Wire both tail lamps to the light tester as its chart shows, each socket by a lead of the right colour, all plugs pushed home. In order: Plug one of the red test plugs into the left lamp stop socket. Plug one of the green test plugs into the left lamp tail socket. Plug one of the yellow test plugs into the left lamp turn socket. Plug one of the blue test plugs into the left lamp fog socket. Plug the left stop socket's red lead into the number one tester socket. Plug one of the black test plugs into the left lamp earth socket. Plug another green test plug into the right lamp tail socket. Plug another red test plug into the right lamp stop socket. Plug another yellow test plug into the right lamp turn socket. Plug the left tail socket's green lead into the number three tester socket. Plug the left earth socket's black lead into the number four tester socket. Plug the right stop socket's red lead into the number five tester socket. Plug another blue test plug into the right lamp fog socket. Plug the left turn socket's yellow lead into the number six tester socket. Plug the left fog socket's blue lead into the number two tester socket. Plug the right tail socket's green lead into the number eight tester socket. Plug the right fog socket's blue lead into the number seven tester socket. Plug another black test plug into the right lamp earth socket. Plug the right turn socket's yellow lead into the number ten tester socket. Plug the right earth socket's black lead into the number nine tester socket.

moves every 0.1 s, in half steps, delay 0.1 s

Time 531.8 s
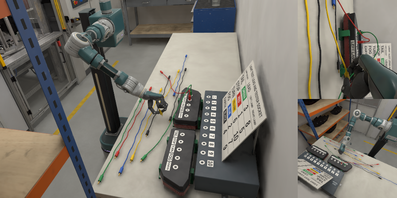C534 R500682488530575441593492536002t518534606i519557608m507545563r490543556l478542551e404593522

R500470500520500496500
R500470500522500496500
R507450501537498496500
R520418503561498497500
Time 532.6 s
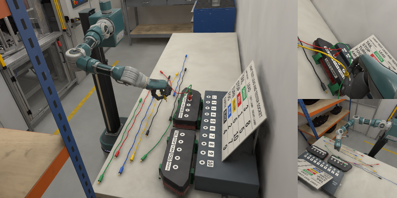C534 R508659490532595499593469522002t518534606i519557607m507545562r490543556l478542551e398612523

R591446522552526518500t501515491i502487492
R597454522546532518500t502517490i502486491
R592462521541536516500t502517489i502485490
R584482521538540515500t503519489i502483489
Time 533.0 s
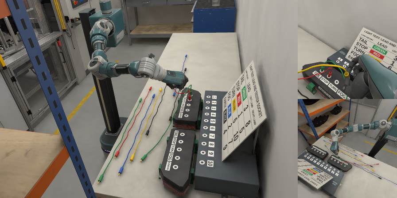C534 R528648495523592531597478493002t517534606i520557608m507545562r490543556l478542551e424627524

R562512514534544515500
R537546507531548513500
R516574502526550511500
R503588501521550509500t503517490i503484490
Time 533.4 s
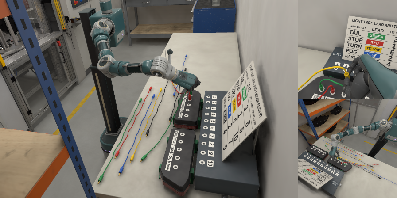C534 R540656497527584546589497454002t517534606i518558608m507545562r490543556l478542551e434629527

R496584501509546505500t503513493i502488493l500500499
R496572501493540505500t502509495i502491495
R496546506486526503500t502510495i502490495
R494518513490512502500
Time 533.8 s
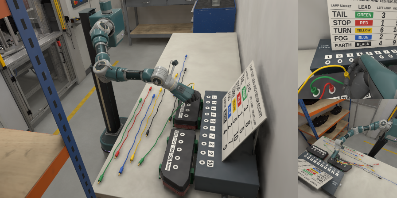C534 R540671497536586537573499431002t517534606i519557608m507545562r490543555l478542550e427634527

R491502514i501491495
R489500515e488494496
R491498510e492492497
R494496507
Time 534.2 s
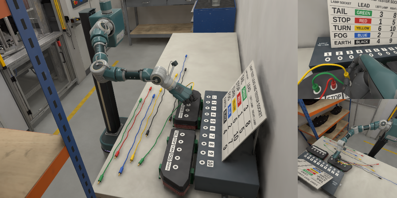C534 R538672499536586535572498430002t517534607i519557608m507545562r490543555l478542550e424633526

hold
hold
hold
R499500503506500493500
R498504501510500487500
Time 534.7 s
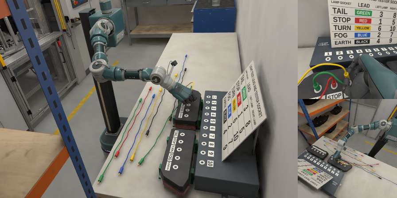C534 R538672499536586535572498430002t517534607i519557608m507545562r490543555l478542550e423632526

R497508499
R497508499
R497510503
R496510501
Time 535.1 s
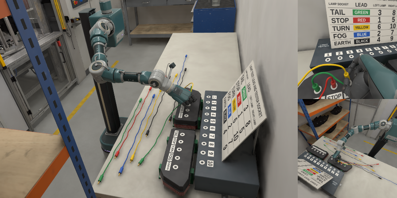C534 R538673499541583539572497430002t517534607i519557608m507545562r490543555l478542550e423634527

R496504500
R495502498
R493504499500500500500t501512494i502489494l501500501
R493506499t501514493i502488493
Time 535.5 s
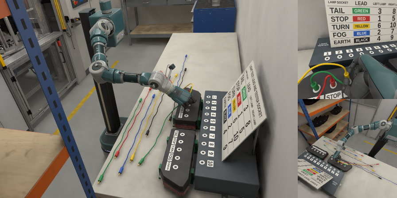C534 R538675498541582539572497430002t518534607i519557608m507545562r490543555l478542550e422634527

R493510499t501516492i503486492
R496512500t502517490i503485490
R498514501t502519489i503483489
R499512503t502520488i504482488
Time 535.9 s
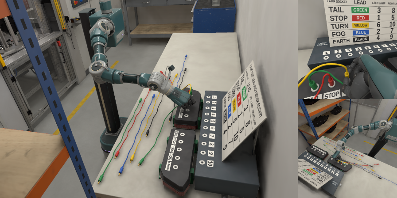C534 R537676497541582539572497430002t518534607i518557608m507545562r490544556l478542551e422635527

R497514503t501520488
R499518503
R499520503
R499520503499500503500
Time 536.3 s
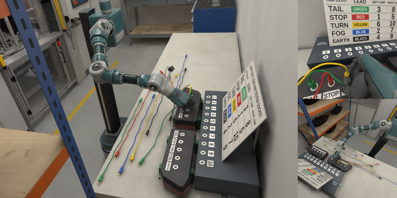C534 R537677497542582539572497430002t519534607i519557608m507545562r490544556l478542551e422635527

R499522503
R499522503
hold
hold
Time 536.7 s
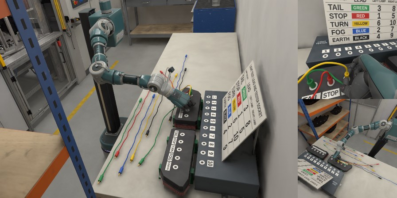C534 R537678497542582539571497430002t519534606i519557608m507545562r490544556l478542551e423636527

R499506503t500518490i503485490m500500501r500499501
R501498502500500500500t499509495i501494495m500499505r500498503l500499501
Rt498499500i499504499m500499506r500499505l500499504
R501496502t499495500i499509500m500498508r500498506l501498505
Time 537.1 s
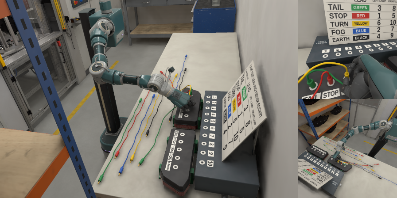C534 R537678497541582539572497430002t519534606i519557607m507544566r490542558l478541552e422636527

R501496502t498494501i498510501m500500503r500499504l500499504
R498494501t499494501i499506501m500500502
R484480491t499496500m500500504r500500502l500500502
R472458483496498501500i500499500r500500502
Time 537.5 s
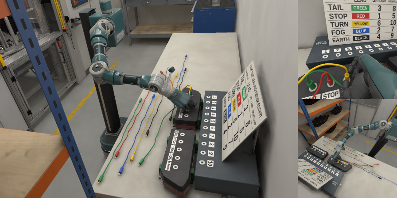C534 R537677496542582539571497430013t517527607i517566608m507543571r490541563l478540557e421635527

R473424491484494509500t500500499r500500502
R482400514468490517500t500502500r500500502l500500502
R483402550457486526500
R481422581452484530500r500499501
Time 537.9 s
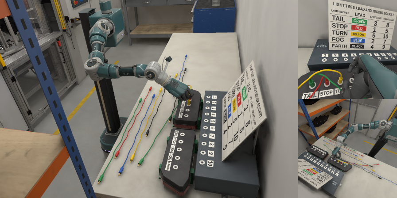C534 R531659498530593524577492436012t517527607i517566608m507543574r490541565l478540559e418626524

R474452607448484531500l501499501
R468476625448484531500
R465492634448482531500
R467502634450482531500
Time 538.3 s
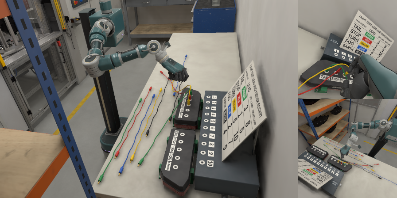C534 R526652518510599493584488448011t517528607i517565608m507543574r490540566l479539560e418622523

R470524620450482531500
R475546600448484531500e563532518
R485572571450484531500
R492592544454484529500
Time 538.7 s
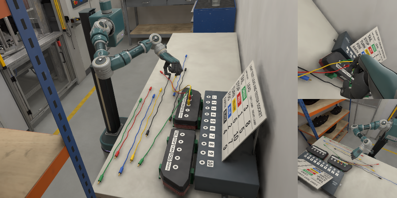C534 R519658539492590457592490463011t517528607i517565608m507543574r490540566l479539560e428628525

R496604523457486528500
R499604513462488524500
R499596507472490516500
R498582505482494509500
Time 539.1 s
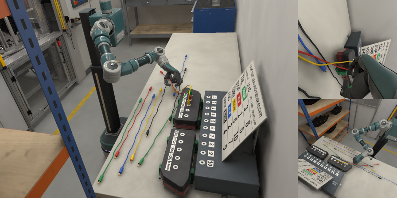C534 R519679542482571431596498473011t517528607i517565608m507543574r490540566l479539560e437638531

R497548503e506514509
hold
R499500503500500500500
hold
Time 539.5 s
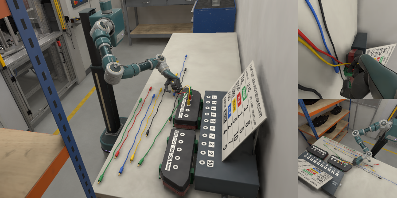C534 R519688542482566427597499475011t517528607i517565608m507543574r490540566l479539560e438642533

R499498503
hold
hold
hold
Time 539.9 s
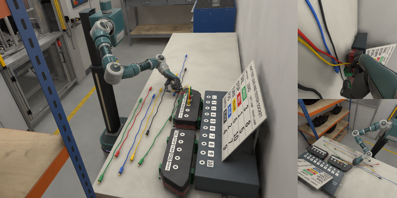C534 R519687542482566427597499475011t517528607i517565608m507543574r490540566l479539560e438642533

R499522503500498500500t500501500i500499500
R501542502t501504499i501496499m500501499r500501499l500500499
R502540510t500501499i500499499m500501500r500501500
R506524519t501504498i501496498m500500499r500500499
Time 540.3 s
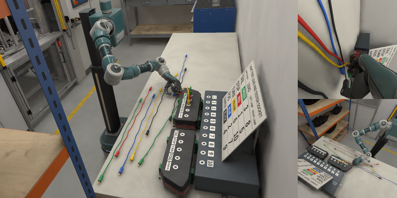C534 R519693542482566427597499475008t517530606i518564607m507543574r490540565l479539559e438643534

R509514529500498500500t500500501i500501501m500500501r500500501l500500501
R509510529t500499501
R504508520
R500506511t500499500
